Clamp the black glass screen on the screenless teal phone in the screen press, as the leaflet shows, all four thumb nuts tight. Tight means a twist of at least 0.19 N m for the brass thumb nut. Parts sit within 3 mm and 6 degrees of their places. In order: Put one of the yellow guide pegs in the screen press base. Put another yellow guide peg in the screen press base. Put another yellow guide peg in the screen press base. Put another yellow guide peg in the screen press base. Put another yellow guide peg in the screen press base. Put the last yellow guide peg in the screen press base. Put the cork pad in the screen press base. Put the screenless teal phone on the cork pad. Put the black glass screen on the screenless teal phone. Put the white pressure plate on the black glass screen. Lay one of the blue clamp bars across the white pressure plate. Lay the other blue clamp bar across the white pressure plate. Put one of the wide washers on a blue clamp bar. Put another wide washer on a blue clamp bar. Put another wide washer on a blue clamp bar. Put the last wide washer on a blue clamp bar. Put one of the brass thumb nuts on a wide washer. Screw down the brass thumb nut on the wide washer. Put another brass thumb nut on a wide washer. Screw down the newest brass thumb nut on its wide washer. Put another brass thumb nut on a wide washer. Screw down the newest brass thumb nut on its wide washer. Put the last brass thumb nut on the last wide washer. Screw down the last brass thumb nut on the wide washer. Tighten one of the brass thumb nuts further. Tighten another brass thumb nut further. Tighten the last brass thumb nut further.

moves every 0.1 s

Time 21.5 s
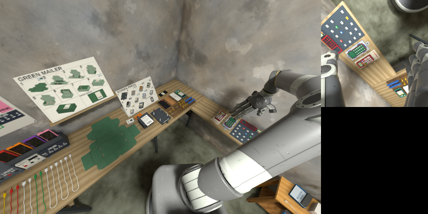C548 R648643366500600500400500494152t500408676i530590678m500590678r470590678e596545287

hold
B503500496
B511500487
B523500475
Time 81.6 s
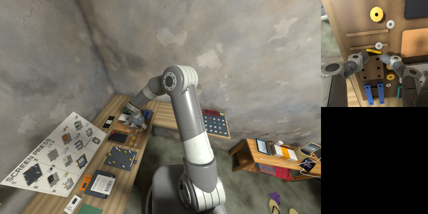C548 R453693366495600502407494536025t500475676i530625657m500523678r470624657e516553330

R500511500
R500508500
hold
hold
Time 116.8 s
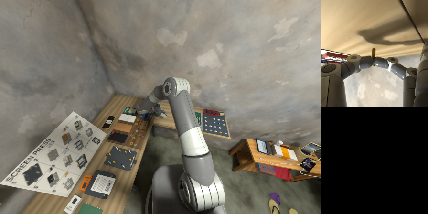C548 R508696412562567541446499584000t500485658i530607671m500509660r470609670e517575346

R500504500500500497500r500501499
R499506500500500497500i500503498r500502499
R499505500
R500504500t500503498
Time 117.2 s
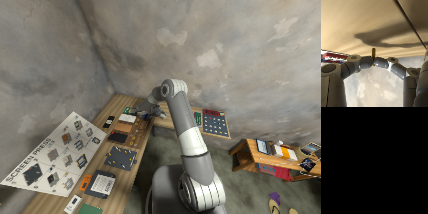C548 R508698412564564541446501584000t500485658i530613667m500509661r470610669e515577346

R500505500t500504498i500500499m500495497r500503498
R500505500499500499500i500498501m500494497r500499500
Rt500505497i500496503m500493496r500498501
Ri500492505m500492496r500497502
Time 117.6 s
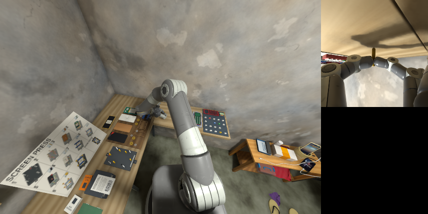C548 R508698412564564542446499584000t500485658i530614666m500509661r470610668e514578347

Rm500492495r500493504
Ri500494504
Rt500504498i500497502m500495497r500497502
Rt500501499i500499501m500499499r500504498
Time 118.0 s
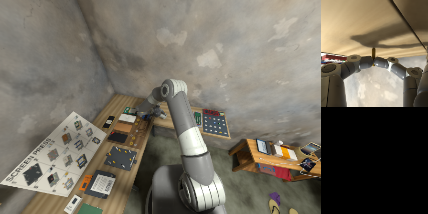C548 R507698412564565542446498584000t500485658i530613667m500509661r470605672e514578347

Rt500499500i500500501m500501500r500506497
Rt500497500m500503500
Rt500496500m500504500r500501499
Rt500494500i500502499m500508500r500502498
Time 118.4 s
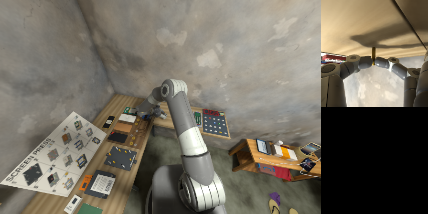C548 R508698412564565542446498584005t500483658i530613666m500511660r470609669e515578347

Ri500505496m500508500r500510493
Rt500497500
Rt500499500i500511491m500503500r500510493
Ri500509492r500505496
